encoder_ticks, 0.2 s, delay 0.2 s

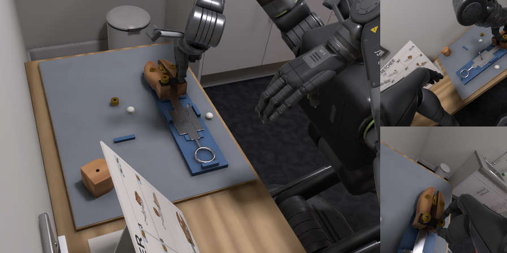R joints 151 22 -122 106 119 -107 162, 439 -175 92, 2 1 -100, -12 -99 -1, 7, tips 15 32 124, 15 61 125, 7 45 63, -10 43 56, -22 42 51. L joints 138 35 -59 130 109 -114 99, 310 106 208, 0 0 -100, -100 0 0, 96, tips 15 12 123, 21 -106 124, 4 -106 125, -13 -107 122, -28 -104 102. Torso joints 141. Camera 715 605 718, -27 -66 -70, -95 30 9
3761,2295,665,3251,3399,832,3895,7,15,32,124,15,61,125,7,45,63,-10,43,56,-22,42,51,3621,2441,1379,3522,3286,752,3170,96,15,12,123,21,-106,124,4,-106,125,-13,-107,122,-28,-104,102,141

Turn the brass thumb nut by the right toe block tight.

3767,2304,679,3270,3369,834,3836,8,15,30,124,15,63,125,7,45,63,-10,43,56,-21,42,51,3620,2441,1379,3522,3286,752,3170,96,15,12,123,21,-106,124,4,-106,125,-13,-107,122,-28,-104,102,141
